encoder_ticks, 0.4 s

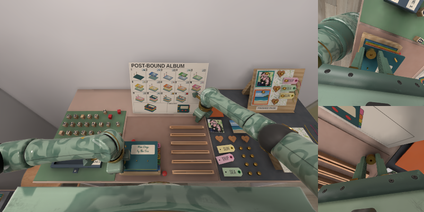R joints 44 23 -58 56 74 -87 10, 495 -235 800, -1 0 -100, 67 -74 0, 24. L joints 39 43 -84 128 74 -108 -146, 236 152 888, 0 1 -100, 100 9 0, 33. Torso joints 444. Base. Head 0 54. Camera 108 0 1472, 58 0 -81, 0 -100 0
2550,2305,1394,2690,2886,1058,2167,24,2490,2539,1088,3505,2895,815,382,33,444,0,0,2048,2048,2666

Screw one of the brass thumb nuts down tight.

2550,2306,1394,2691,2887,1057,2168,0,2436,2530,1149,3503,2901,773,918,33,444,0,0,2048,2050,2666
